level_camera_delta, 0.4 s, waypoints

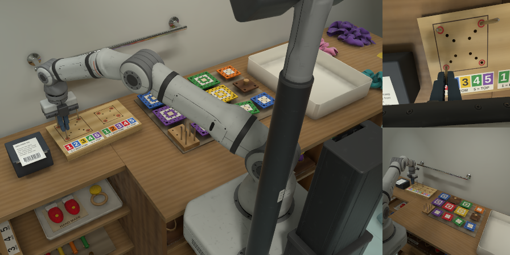R -422 909 1077, 0 100 0, 83 0 55, 5. Base. Camera 994, 1 64 77, 100 -2 0

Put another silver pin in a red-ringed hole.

R500521500501500501495 B500500500
